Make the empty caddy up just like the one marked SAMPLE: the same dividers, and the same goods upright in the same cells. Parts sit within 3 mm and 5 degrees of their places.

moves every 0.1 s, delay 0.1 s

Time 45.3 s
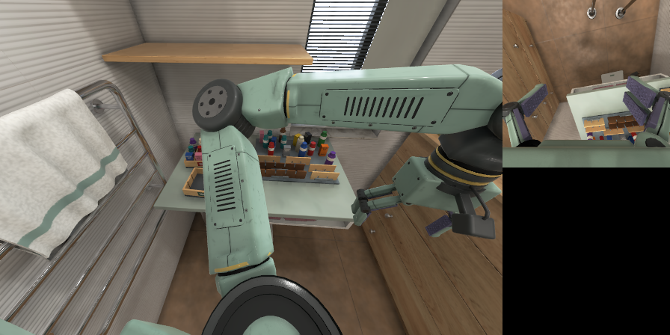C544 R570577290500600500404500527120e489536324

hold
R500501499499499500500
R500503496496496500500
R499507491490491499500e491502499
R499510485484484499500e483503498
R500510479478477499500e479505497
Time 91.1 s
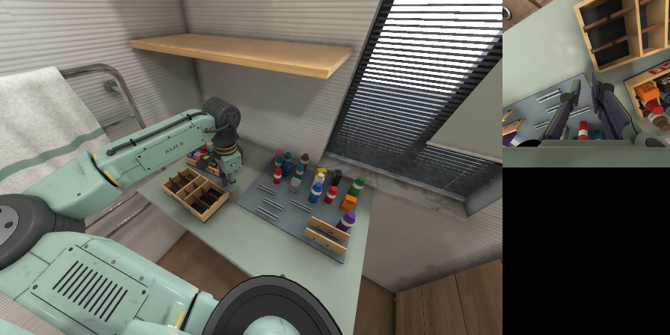C544 R488607339499600501452499588019e423557278

R545505475500518499500e510500521
R546505475499519500500e511498525
R546504475499518499500e516498529
R547505475499518499500e517498531
R544505476500518500500e522497533
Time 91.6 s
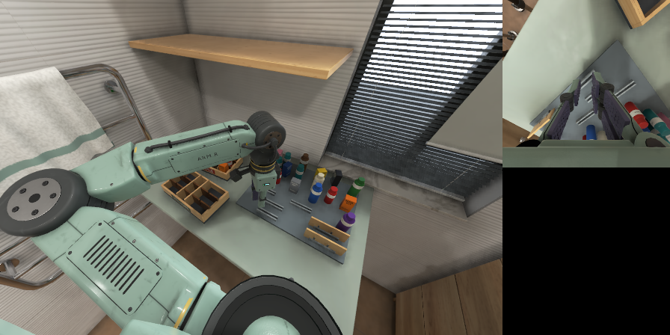C544 R510609327500600501482499598019e429556289

R545505475500519500500e527496536
R546504475499519499500e531494536
R546504475499518499500
R546504475500518499500
R545504475500518499500
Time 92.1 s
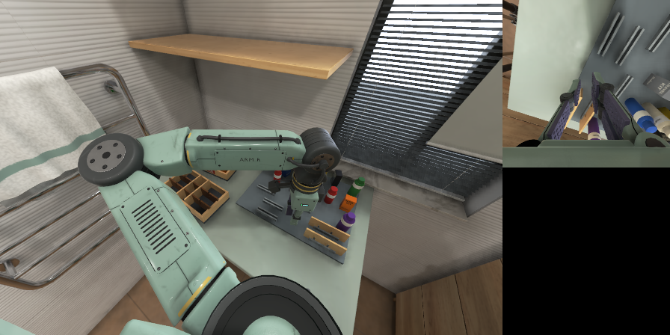C544 R537612312499600501520500598019e450552312

R545504475499518499500e549494532
R543504476499517500500e551492528
R540503478500516500500e549496524
R533502483500513499500e540499517
R522501488500509499500e525499510
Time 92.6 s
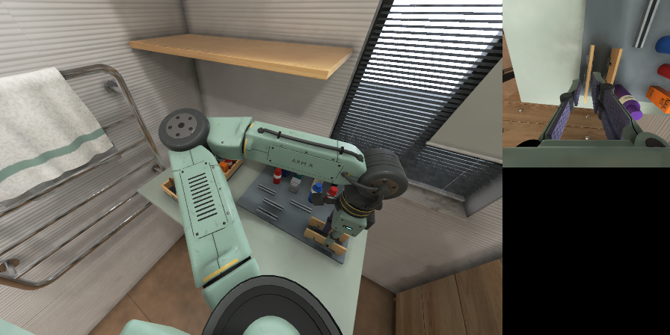C544 R560614299499600500549500587019e476549326

R512500494500505499500e514499504
hold
hold
R500500500
hold
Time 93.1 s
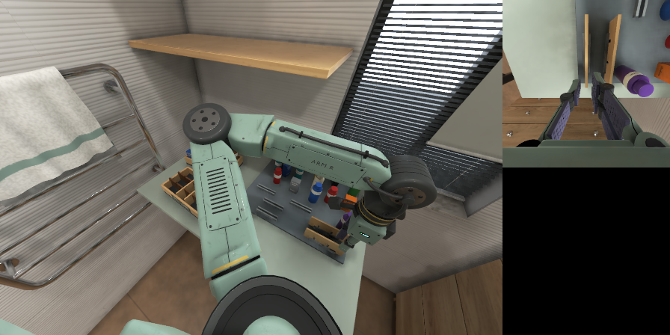C544 R564614297500600500555500584019e479549327

R500504500
R500509500
R500513500
R500515500
R500512501500500500481
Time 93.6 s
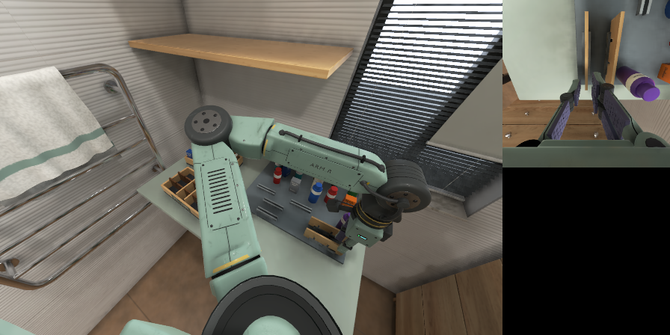C544 R564618297500600500555500584019e480551329

R500506500
R500502500
hold
hold
hold
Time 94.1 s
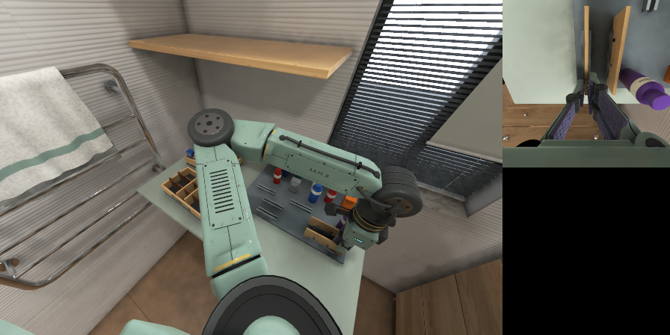C544 R564621297500600500555500584005e480552329

hold
R500493500
R499485500
R497474502500499500500e493488494
R493468504499497500500e487486491
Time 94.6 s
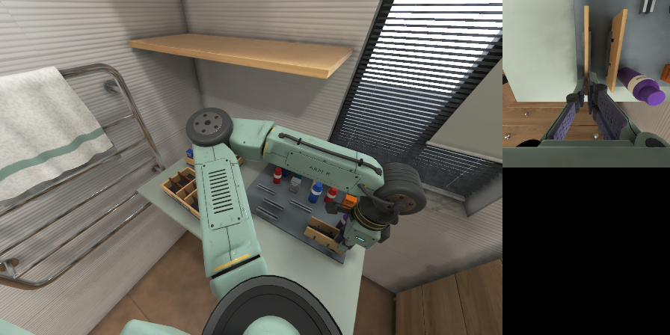C544 R564616297500600500555500584004e478549327

R483472509499492501500
R472481515499487501500
R464490520500484501500
R460497522500482501500e452503475
R459501522499482501500e455506473
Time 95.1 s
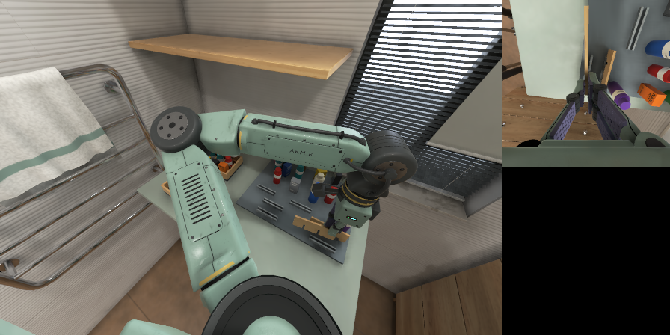C544 R551605304500600500536500593004e459548318

R459501522499482501500e458507471
R459500523500482502500e463506471
R458500523500482502500e466505469
R459500522500482501500e470505469
R458500523500481502500e473503469
